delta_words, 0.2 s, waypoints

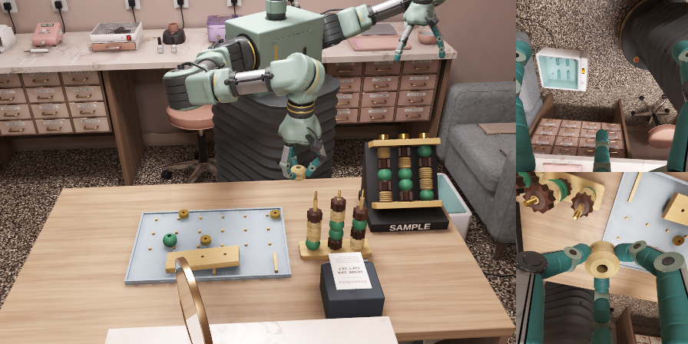R 83 621 962, 0 100 1, -98 0 20, 28, tips 0 -22 145, 19 12 145, -19 11 145. L 475 519 1476, 0 100 0, -78 0 -62, 142, tips 0 82 147, 71 -41 147, -71 -41 147. Base. Camera 859, -1 54 84, 100 2 0

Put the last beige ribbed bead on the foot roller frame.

R right 61 up 7 near 4 tipnear 1 cw 2 close 15t500521489i474483483m528485482 L right 0 tipaway 0 B500500500
